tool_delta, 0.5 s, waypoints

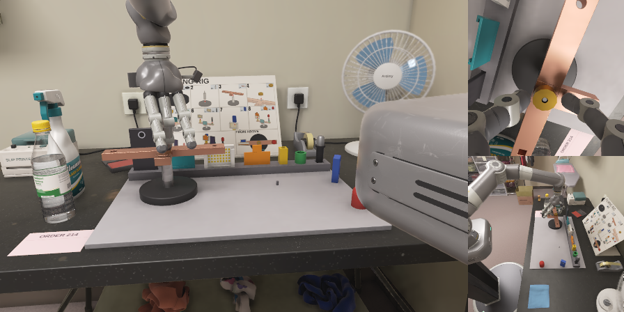R -168 177 712, 1 100 -1, 41 -2 -91, 39, tips 0 -32 176, 30 123 159, 0 30 178, -30 123 158. Camera 330, -1 30 95, 100 2 0

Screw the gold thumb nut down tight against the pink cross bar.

R501500498501501371501t500500500i500501499m500499500r500501499
